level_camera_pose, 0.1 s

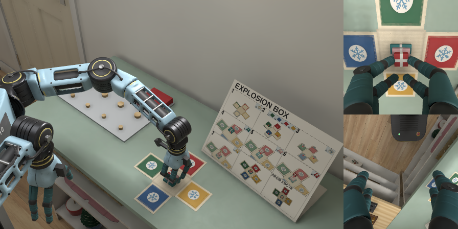R -298 827 590, 0 100 0, 19 0 98, 112, tips 19 -66 131, 19 66 131, -19 66 131, -19 -66 131. L 16 1077 848, 0 100 0, 66 0 75, 21, tips 18 19 131, 19 -18 131, -19 -12 129, -19 12 128. Base. Camera 1121, 0 68 73, 100 0 0
R425707397500600500519500598112t500500500i500500500m500500500r500500500 L504769462500600500566500575021t500500500i500500500m500500500r500500500 B500500500

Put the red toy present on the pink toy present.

L504771462500600500566500575020t500501500i500499500m500499500r500501500
